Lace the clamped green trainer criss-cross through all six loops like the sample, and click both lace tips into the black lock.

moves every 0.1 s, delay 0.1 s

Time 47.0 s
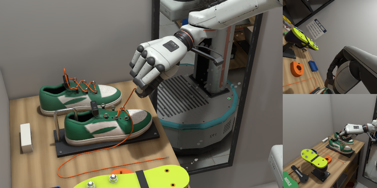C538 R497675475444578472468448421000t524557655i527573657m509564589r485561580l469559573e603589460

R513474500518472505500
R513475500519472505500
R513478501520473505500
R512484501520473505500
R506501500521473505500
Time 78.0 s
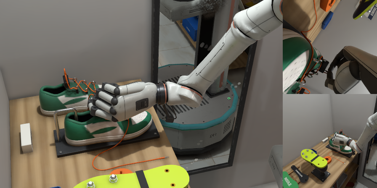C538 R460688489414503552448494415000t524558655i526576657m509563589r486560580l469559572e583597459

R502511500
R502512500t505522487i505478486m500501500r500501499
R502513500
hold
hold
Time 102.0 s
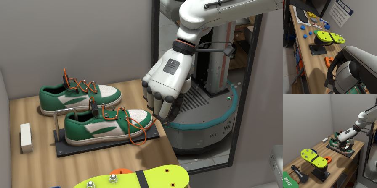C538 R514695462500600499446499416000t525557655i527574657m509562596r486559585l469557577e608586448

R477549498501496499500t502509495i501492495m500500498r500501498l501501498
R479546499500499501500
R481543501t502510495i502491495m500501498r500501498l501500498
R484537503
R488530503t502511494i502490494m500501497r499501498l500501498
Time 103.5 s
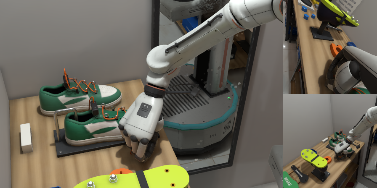C538 R501728464500600500449500414000t525557655i527574657m509564589r485561580l468559573e583597460

R501500500t500499500i500501500m500499501r500499501l500500501
hold
Rt500497500i499502500r500500501l501500501
Rt500497500i499503500
Rt500494500i499508500m500500502r500500502l501499502
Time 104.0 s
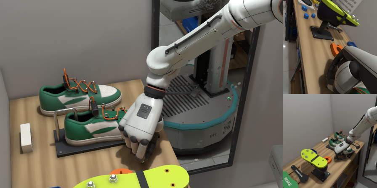C538 R501728464500600500449500414000t525555655i526575657m509563590r486560581l469559573e583597460

Rt500492500i499513500m500499507r500499502l500500504
Rt500494500i499509500m500499505r500496506l501497507
Ri499504500m499498510r500497506l500499505
Rt500500499m499500508r500499504l502497505
Ri500499500m500500508r500500503l501499504
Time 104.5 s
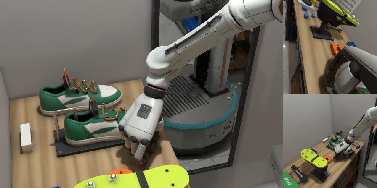C538 R501728464500600500449500414005t525548655i525586657m509561599r486557588l469557580e583597460

R501497500m500500503r500500503l501499504
R501487500m500500503r500500503
R500475500501500500500r500500503
R497467501506498501500r500500503
R494465502512495502500
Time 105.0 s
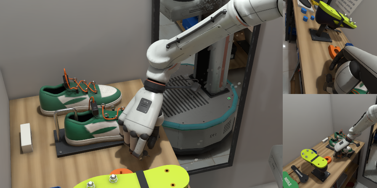C538 R500719464499600504450503413004t525548654i525586657m509561605r486557593l469556585e587594457

R489467503517492504500
R486470505520490505500
R485473505521489506500
R484474506521488507500
R482478508520487507500
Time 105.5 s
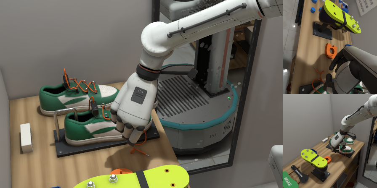C538 R492704469487592538465531412004t525548654i525586657m509561605r486557594l469556585e596589448

R479483511519487507500
R477494514515489506500
R477502516511493504500
R479507516506496502500
R482506514
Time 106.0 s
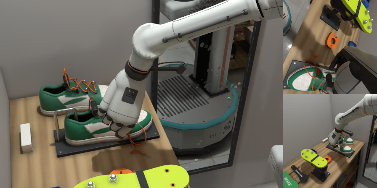C538 R479700478472579555477550417004t525548654i525586657m509561605r486557594l469556585e591591447

R490503509
hold
hold
hold
R501500500
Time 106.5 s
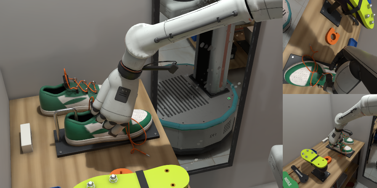C538 R476701481472578555477550417004t525548654i525586657m509561605r486557594l469556585e588592448

hold
hold
hold
hold
hold
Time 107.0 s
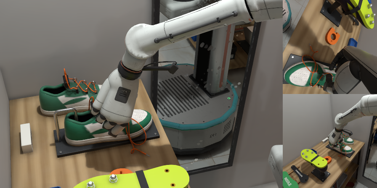C538 R476701480472578555477550417004t525548654i525586657m509561605r486557594l469556585e588592448

hold
hold
hold
hold
hold
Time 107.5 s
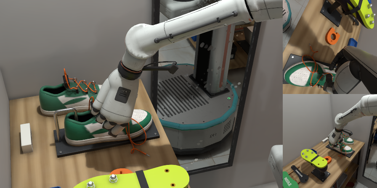C538 R476701480472578555477550417004t525548654i525586657m509561605r486557594l469556585e588592448

hold
R497504500
R493508500
R494510502
R496507504
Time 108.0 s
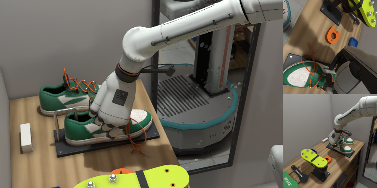C538 R474704481472579555476550417004t525548654i525586657m509561605r486557594l469556585e585594449

R499504504
hold
hold
Rt500501501i501497500
Rt500503501i501495500
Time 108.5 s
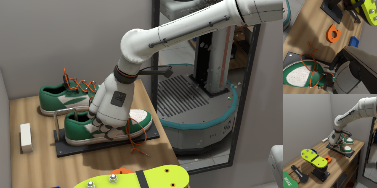C538 R473705482472578555477550417003t524549654i525585657m509561605r486557594l469556585e584594449

Rt500503501i500495500
Rt500504501i500495500
Ri500495500
Rt501504500i501494500
Rt501504499i501494499
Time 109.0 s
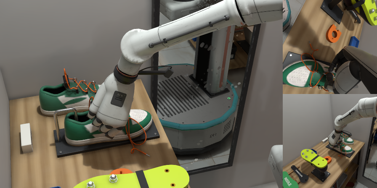C538 R473706482472578555477550417000t524554655i526578657m509561605r486557594l469556585e584594449

Rt500504499
Rt500504500i500496499
Rt500504500i500495499
R501499499t500504500
R498497493499502500500t500505499
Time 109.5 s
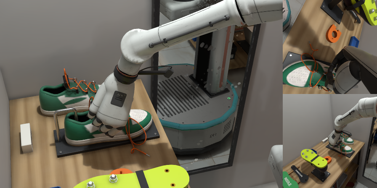C538 R473706482472578555477550417000t524557656i526574658m509561605r486557594l469556585e584594449

R495495488497505500500t501505497i501495497m500501499r500500499l501500499
R492494487494509501500t501508496i502492495m500500496r500500496l501501496
R490493490491513501500m500500495
R490491494489515502500m500500495r500500496l501501496
R491490498489514503500t501509495i501491494m500500495r500500496l501501497
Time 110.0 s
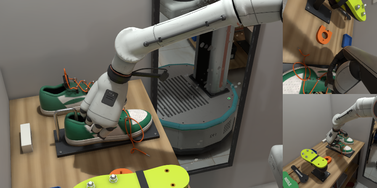C538 R469703476481585550460539417000t525558656i527574658m509562600r486557590l470557581e582596449

R495488501489514503500t501510494i501489493m500500496r500501496l501501497
R499487503490515504500t501511494i502488493m500500496r500501496l500501497
R503487505490515505500t502513493i503487492m500500496r500501496l500501497
R506488505490515505500t502514492i503486491m500500496r500501496l500501497
R510492506490514505500i503485491m500500496r500501496l500501497
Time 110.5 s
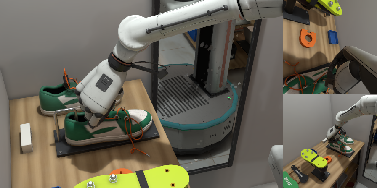C538 R469697477487592537435520427000t526558655i529574658m509562594r486558583l470558576e586594451

R513496506491514505500m500501496l500501497
R516499508492513505500r499502498
R516499507493511505500m500502498r499502498
R511499505496507503500l500500499
Rr500502499
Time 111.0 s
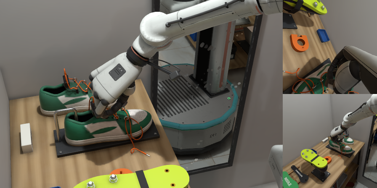C538 R475696479485595527420504441000t524558655i526574658m509563589r486560580l469559573e594590451

Rr500501499
Rt501511494i502489493
R502500500500501501500t501507496i502493495m500500499
R505504500497505503500
R508508500493509506500
